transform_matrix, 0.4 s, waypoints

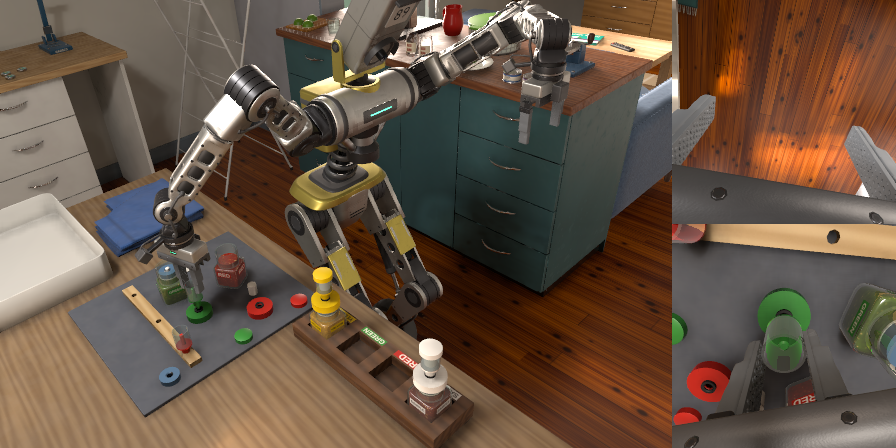R 98 -589 101, 0 0 -100, -94 -33 0, 33. L 475 141 331, 0 0 -100, 0 100 0, 110. Base. Camera 1089 -933 894, -66 51 -56, 65 76 -8
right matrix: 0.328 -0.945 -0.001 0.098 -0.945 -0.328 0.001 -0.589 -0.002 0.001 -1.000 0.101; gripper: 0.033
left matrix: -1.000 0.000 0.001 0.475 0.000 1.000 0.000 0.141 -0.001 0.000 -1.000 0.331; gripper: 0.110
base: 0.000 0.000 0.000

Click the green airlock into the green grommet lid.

right matrix: 0.328 -0.945 -0.001 0.099 -0.945 -0.328 0.000 -0.590 0.000 0.001 -1.000 0.087; gripper: 0.024
left matrix: -1.000 0.000 0.000 0.475 0.000 1.000 0.000 0.141 0.000 0.000 -1.000 0.331
base: -0.001 0.000 0.000
